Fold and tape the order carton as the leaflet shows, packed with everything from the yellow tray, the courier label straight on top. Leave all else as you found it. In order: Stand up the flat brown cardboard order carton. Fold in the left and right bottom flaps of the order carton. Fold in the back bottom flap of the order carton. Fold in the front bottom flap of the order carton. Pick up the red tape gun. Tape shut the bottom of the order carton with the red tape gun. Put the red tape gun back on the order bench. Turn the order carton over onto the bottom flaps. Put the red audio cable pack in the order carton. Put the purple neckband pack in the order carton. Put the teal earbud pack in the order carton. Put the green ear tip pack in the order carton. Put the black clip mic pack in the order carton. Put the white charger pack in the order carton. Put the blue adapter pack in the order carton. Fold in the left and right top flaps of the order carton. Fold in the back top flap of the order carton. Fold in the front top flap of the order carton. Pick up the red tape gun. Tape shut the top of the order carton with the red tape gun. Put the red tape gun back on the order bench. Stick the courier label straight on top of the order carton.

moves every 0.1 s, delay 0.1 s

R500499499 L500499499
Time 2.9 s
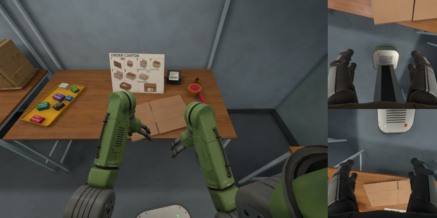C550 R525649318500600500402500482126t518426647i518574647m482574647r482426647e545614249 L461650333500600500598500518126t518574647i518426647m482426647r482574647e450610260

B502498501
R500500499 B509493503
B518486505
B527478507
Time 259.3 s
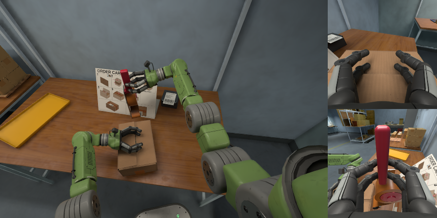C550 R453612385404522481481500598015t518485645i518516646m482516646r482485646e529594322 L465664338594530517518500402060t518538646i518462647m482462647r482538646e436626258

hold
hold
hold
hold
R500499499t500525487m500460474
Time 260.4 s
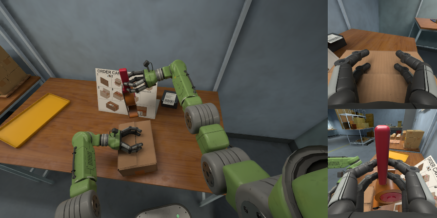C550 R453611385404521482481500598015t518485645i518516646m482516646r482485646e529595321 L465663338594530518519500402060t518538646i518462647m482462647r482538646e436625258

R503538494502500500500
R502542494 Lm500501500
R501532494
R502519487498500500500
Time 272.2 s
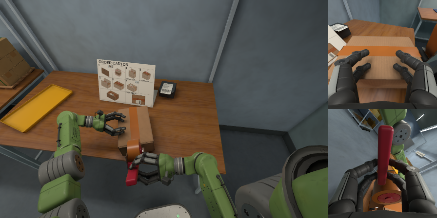C550 R470632292401514498488424564015t519486645i518517647m482514646r482483646e553625219 L440662360589541518519500402060t518538646i518462647m482464646r482536646e419613285

R495461525493500499500 L493471498t500495500i500505500m500506500r500496500
R495469534491500499500 L479471495r500496499
R494474540490500499500 L478481494t500495500i500505499m500505500r500495499
R493475542490500498500 L489492497t500495500i500505500m500505500r500495500
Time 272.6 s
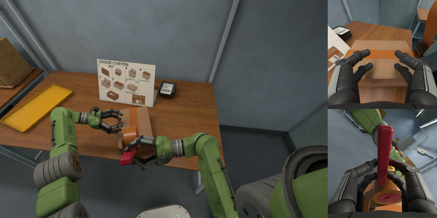C550 R468616302401516496486432572015t519486645i518517647m482514646r482483646e549626233 L436653358589542517519500402053t518534646i518465647m482469646r482538647e418609283

R493476542490500498500 L498498499t500495500i500505500m500505500r500495500
R493476542490501498500 L501499499t500495500i500505500m500505500r500495500
R496481530493501499500 Lt500495500i500505500m500504500r500495500
R499490512 Lt500495500i500505500m500504500r500495500
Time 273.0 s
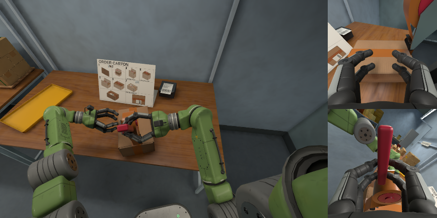C550 R465606321402518493484446583015t519486645i518517647m482514646r482483646e543624256 L433651358589542517519500402041t518528646i518471647m482475646r482532647e417607282

R501498501 Lt500496500i500505500m500504500r500495500
Lt500496500i500505500m500504500r500495500
Lt500496500i500505500m500504500r500495500
Lt500496500i500505500m500504500r500495500
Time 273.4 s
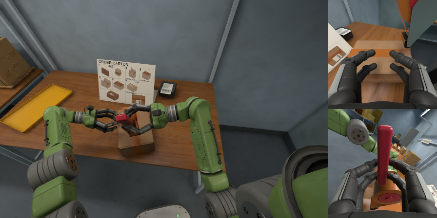C550 R464604324402518493484449584015t519486645i518517647m482514646r482483646e542623260 L433651357589542517519500402030t518523646i518477647m482480646r482526646e417608282

Lt500496500i500505500m500504500r500495500
R502500499 L502499500t500496500i500505500m500504500r500495500
Lt500496500i500505500m500504500r500495500
Lt500496500i500505500m500504500r500495500
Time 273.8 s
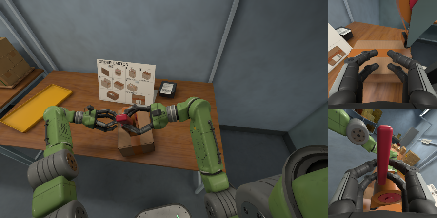C550 R465604324402518493484449584015t519486645i518517647m482514646r482483646e542623260 L434651358589542517519500402017t518517646i518484647m482485646r482520646e417607282

Re497521513 Lt500496500i500505500m500504500r500495500
Lt500496500i500505500m500504500r500495500
Lt500496500i500505500m500505500r500495500
Lt500496500i500505500m500505500r500495500
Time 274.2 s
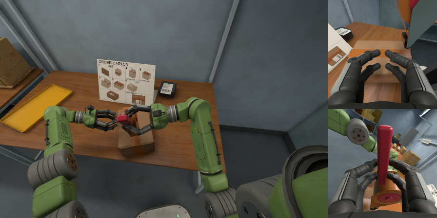C550 R465604324402518493484449584015t519486645i518517647m482514646r482483646e542625260 L433651358589542517519500402008t518512646i518489647m482489646r482515647e417608283

Lt500496500i500505500m500505500r500495500
R507501505503500498500e500492504 Lt500496500i500504500m500504500r500495500e499494502
R520507517508498492500 Lt500496500i500503500r500495500
R530513527513497487500 Lt500499500i500502499r500499500
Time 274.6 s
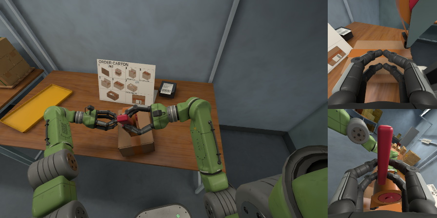C550 R466606325402519493484448584015t519486645i518517647m482514646r482483646e542625261 L434652358589542517519500402000t518508647i518493647m482494647r482509647e417608283

R533517530514496486500 Lt500496498i500508497m500507497r500494497
R531519530514496486500t499525487i501461477m501462476r501540477 Lr500494497
R530524529514496485500
R529528527514496485500i501461476m501462476r501540476
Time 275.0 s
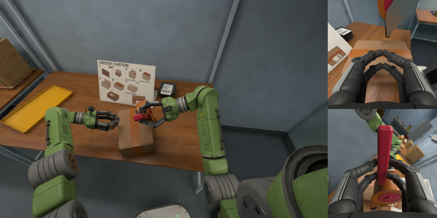C550 R478615338408539493468438572015t519486645i518517647m482514646r482483646e542622272 L433653358589542517519500402000t518507647i518495647m482495647r482508647e417608283

R527531526513495485500i501461476m501462475r501541475
R526534525513494485500i501461476m501462475r501541475
R527536525513494485500i501461477m501462476r501540476
R527536524512493485500i501461476m501462475r501540476 Li500506497
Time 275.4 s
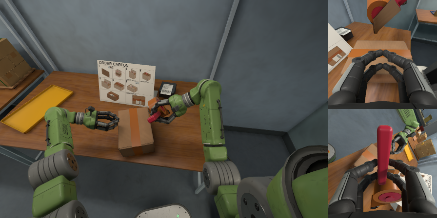C550 R490629350420559495449436557015t519485645i518517646m482515646r482483646e543620281 L433653358589542517519500402000t518507647i518495647m482495647r482508647e417608283

R528535523512493485500i501461477m501462476r501541476
R529534522512492485500i501461477m501462476r501541476 Lm500505498r500495498
R530534520512492485500i501461476m501462475r501540475
R530533518511491485500i501461477m501461475r501540476 Lt500497499i500505498
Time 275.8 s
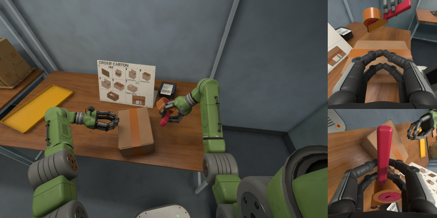C550 R503646361435576497430441540015t519486645i518517646m482515646r482484646e544621288 L433653357589542517519500402000t518507647i518495647m482495647r482508647e417608282

R531531517511491484500i501461477m501461475r501540476
R532530518511491484500i501461477m501461475r501540476
R533529519511491485500i501461477m501461475r501540476 Lt500497498
R534529519511492485500i501461477m501461475r501540476 Lr500496498
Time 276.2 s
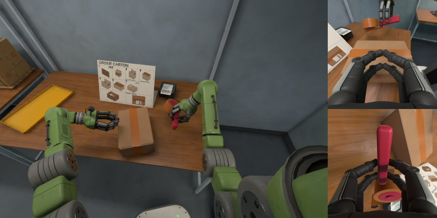C550 R518662370455589501412456519015t519486645i518517646m482515646r482484646e545625295 L433653357589542517519500402000t518507647i518495647m482495647r482508647e417608282

R534529519512492484500i501461477m501461474r501540476
R533529519512492484500i501461477m501461474r501540476
R532529518511492484500i501461477m501461474r501540476 Lm500504498
R530528516510492484500t499525487i501461477m501461474r501540476
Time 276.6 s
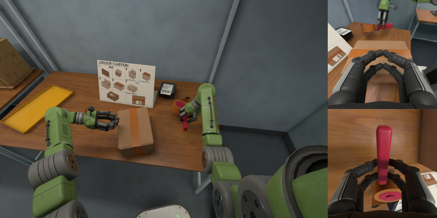C550 R531675378473596508404473505015t519486645i518517646m482515646r482484646e546627297 L433653357589542517519500402000t518507646i518495647m482495647r482508646e417608282

R527526514509493485500i501461477m501460474r501539476
R523522512509494488500i502461477m501460474r501539476 Lt500498499i500504498
R519518510508495490500i502461477m501460474r501539476 Lm500504498
R513513507505497492500t500515494i501477490m501475488r501524489
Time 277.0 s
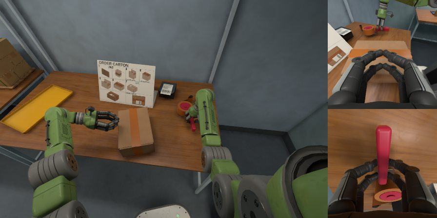C550 R544687385492598516401493492015t518485645i518516646m482516647r482485646e546630297 L433653357589542517519500402000t518508646i518495647m482495646r482508646e417608282

R506506503t500502499i500497499m500497499r500502499 Li500504498r500496498
Rt500499500i500501500m500501500r500499500
R500500498501500500500t500499499i500501500m500501500r500499500
Rt500499500i500502500m500501500r500499500
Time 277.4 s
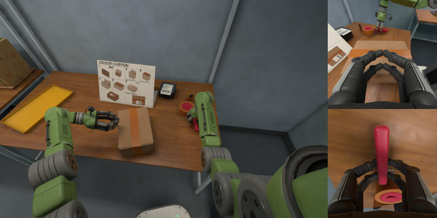C550 R548690387498598520401500489019t518483646i518518647m482517647r482482647e546631298 L433653357589542517519500402000t518508646i518495647m482495646r482508646e417608282

Rt500499500i500502500m500502500r500498500
Rt500492500i500508500m500509500r500492500
Rt500487501i500512500m500513500r500488500
Rt500490501m500510500
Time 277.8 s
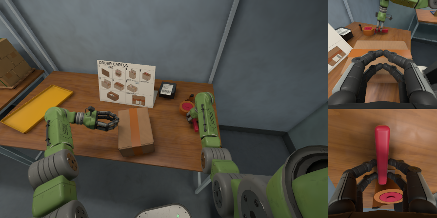C550 R548690387498598520401500489026t518480646i518521647m482521647r482479647e546631297 L433653358589542517519500402000t518508646i518495646m482495646r482508646e417608283

Rt500495500
hold
Lm500503498r500497498
hold
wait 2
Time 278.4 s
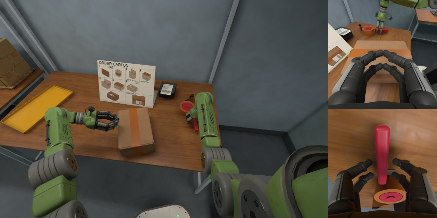C550 R548690387498598520401500489046t518469646i518531647m482531647r482469647e546631297 L433653357589542517519500402000t518508646i518495646m482495646r482508646e417608283

hold
R500498499
hold
Li500503498
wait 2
R501477498504505503500t500505500i500494500m500494500r500505500 L501498499494496502500
R502456497508510506500t500510500i500489500r500511500 L502498500489492505500
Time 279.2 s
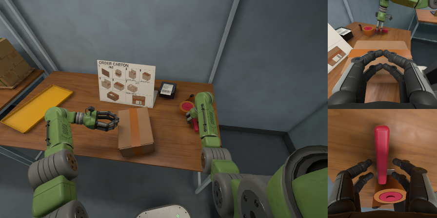C550 R548689387497598521401499490045t518470646i518531647m482531647r482469647e546631296 L433653357589542517519499402000t518508646i518495646m482495646r482508646e417608282

R501453497510513508500t500505500i500494500m500494500r500505500 L503497500487491506500
R499460498509513508500t500505500i500494500m500494500r500506500 L504497500486491505500
R496474501508513508500t500503499i500494498m500494498r500505498 L504497501486490504500
R494487504508514509500t500510497i500485495m500485495r500515495 L503498502487490505500
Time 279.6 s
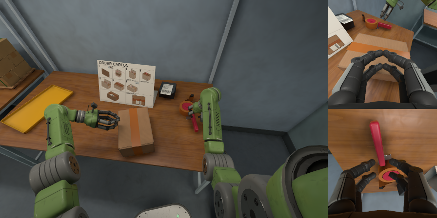C550 R547672387493594534401490505030t518477646i518523647m482524647r482477647e547632292 L434652358583552519531484406000t518508646i518494646m482495646r482508646e420607280

R492497505509514509500t500502500i500496499m500496499r500503499 L502498502487491505500
R492500505509514509500t500505499i500492498m500492498r500508498 L503498502487491505500
R491501505508514509500t500496502i500507503m500506503r500494503 L503498501487490505500
R490500506508515509500i500507502m500506502e498502495 L503497500487490505500e506500501
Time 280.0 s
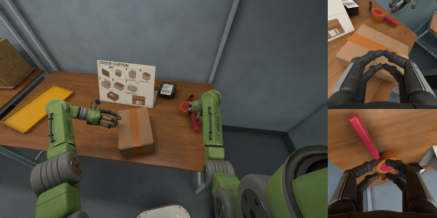C550 R544669390489588547406476524014t518483645i518514644m482514644r482486644e546635286 L435652359577561519546469417000t518508646i518494646m482495646r482508646e423605279

R489498507508515509500 L503497500487490504500
R489497507508514509500 L503499501487490504500e505499504
R489495507507514510500 L503498502487490505500
R488495507507514510500r500499500 L503497502486491505500
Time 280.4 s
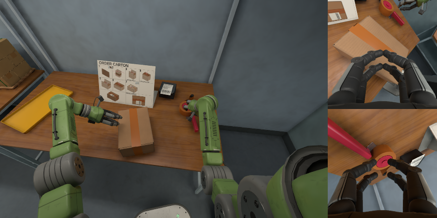C550 R539668394490580559417460540024t518480647i518520646m482520646r482480647e544637282 L436651360569570517560457432000t518508646i518494646m482495646r482508646e425604279

R488495507507514510500 L503497502487491505500
R488496507507514510500e498501497 L503498501488491505500e504495508
R487497508507514509500 L502498500492494504500
R488499508507514509500
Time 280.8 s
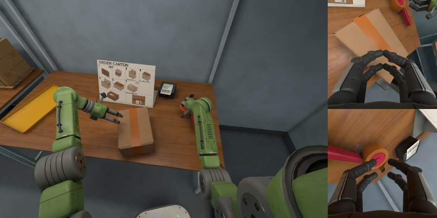C550 R534666397492573568435444551024t518480647i518520646m482520646r482480647e543638279 L437651361562578512572450451000t518508646i518494646m482495646r482508646e427601282

R487501507507514510500
R487501507507514510500
R488502508507515509500
R488502509507515509500
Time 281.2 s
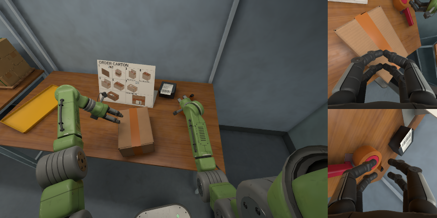C550 R529666402497565576455431557024t518480647i518520646m482520646r482480647e540638278 L437651361560579511573450454000t518508646i518494646m482495646r482508646e428600282

R487502509508514509500
R487502508508514509500
R487501507508514509500
R487500508508514509500
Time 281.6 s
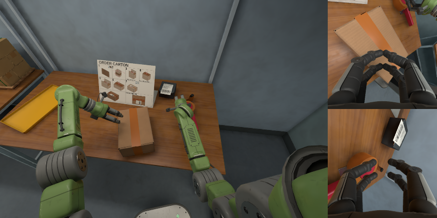C550 R524667406507556582478420556024t518480647i518520646m482520646r482480647e537639279 L437651361560579511573450454000t518508646i518494646m482495646r482508646e428600282

R487501508509514509500
R487501508509514508500
R487501509509514508500
R488501508509513508500
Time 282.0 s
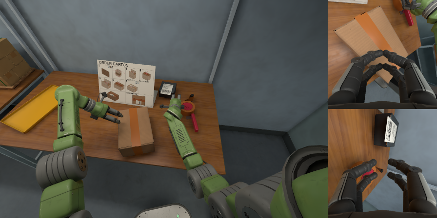C550 R518668410518547586500412548024t518480647i518520646m482520646r482480647e533638283 L437651361560579511573450453000t518508646i518494646m482495646r482508646e428600282

R493500504506508505500
hold
hold
R501499499
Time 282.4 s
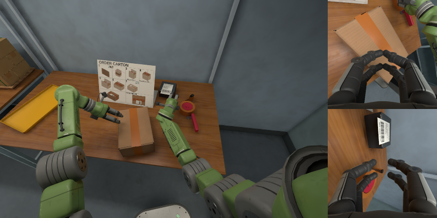C550 R515668412526541587511409540024t518480647i518520646m482520646r482480647e529637286 L437651361560579511573450453000t518508646i518494646m482495646r482508646e428600282

hold
hold
B504502501
Lr500496499 B513506506
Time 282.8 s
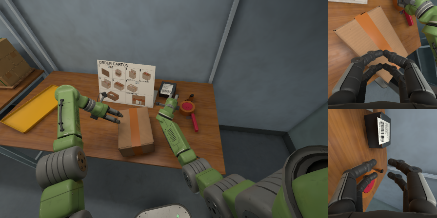C550 R515668413526541587511409540024t518480647i518520646m482520646r482480647e529637287 L437651361560579511573450453000t518508646i518494646m482495646r482508646e428600282

B524512511
B531515513
B531515512
B522510509
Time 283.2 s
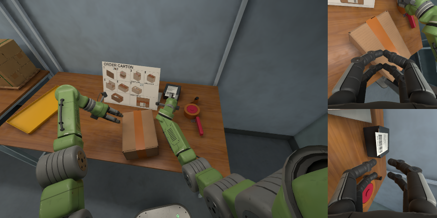C550 R514668414525541588512409539024t518480647i518520646m482520646r482480647e528636289 L436650362560579511573451453000t518508646i518494646m482495646r482508646e426600284

Li500504499
hold
hold
R504497496501500500500 Li500504498
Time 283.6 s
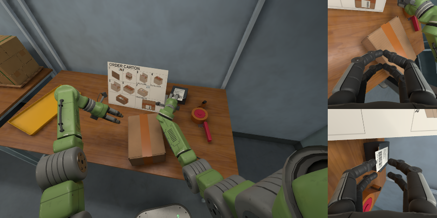C550 R516668411526541587512409540024t518480647i518520646m482520646r482480647e531637285 L438650360561579511573450453000t518508646i518495647m482495646r482508646e429600280

hold
hold
hold
hold
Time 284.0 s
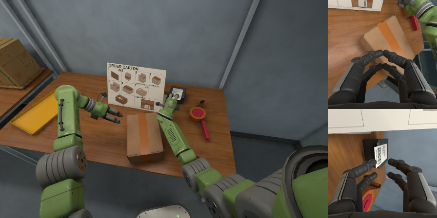C550 R515668413526541588511409539024t518480647i518520646m482520646r482480647e529636287 L437651362560579511573450454000t518508646i518495646m482495646r482508646e427600283

hold
hold
R502517498
R502534499
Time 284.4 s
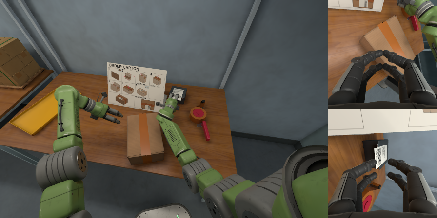C550 R515668412526541588511409539024t518480647i518520646m482520646r482480647e529637287 L437650361560579511573450453000t518508646i518495646m482495646r482508646e428600282

R501527499
R500509499
hold
hold
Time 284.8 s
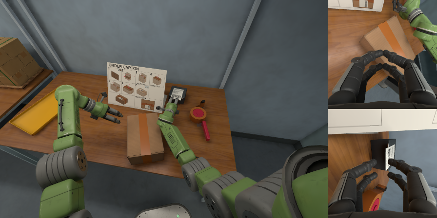C550 R515678412526541588511409539024t518480647i518520646m482520646r482480647e529637287 L437651361560579511573450454000t518508646i518495646m482495646r482508646e428600282

hold
hold
R504502515501500501500
R507504528
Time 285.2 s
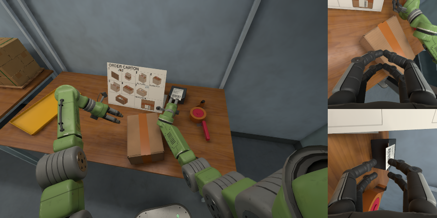C550 R515678412526541588511409539024t518480647i518520646m482520646r482480647e529637287 L437650361560579511573450453000t518508646i518495646m482495646r482508646e428600282

R507502528
R506501519
R504499509
hold
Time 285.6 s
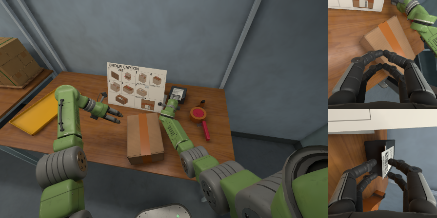C550 R518679423526540588512408538024t518480647i518520646m482520646r482480647e527631297 L437651361560579511573450454000t518508646i518495646m482495646r482508646e428600282

hold
Rt500503500i500497500m500498500r500503500
Rt500505500i500495500m500496500r500505500
Rt500505500m500496500r500505500
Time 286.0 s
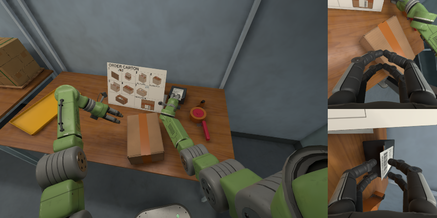C550 R518679424525540588512408538023t518481647i518520646m482520646r482480647e527631299 L437650361560579511573450453000t518508646i518495646m482495646r482508646e428600282

Rt500505500i500495500m500496500r500505500
Rt500505500i500495500m500496500r500505500
Rt500505500i500495500m500496500r500505500
Rt500505500i500495500m500495500r500506500
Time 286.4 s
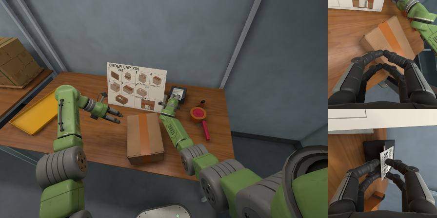C550 R518679423525540588512408538010t518487647i518514647m482515646r482486647e527631299 L437651361560579511573450453000t518508646i518495646m482495646r482508646e428600282

Rt500505500i500495500m500495500r500506500
Rt500505500i500495500m500495500r500506500 Lt500498499
Ri500495500m500495500r500505500
Ri500499500m500495500
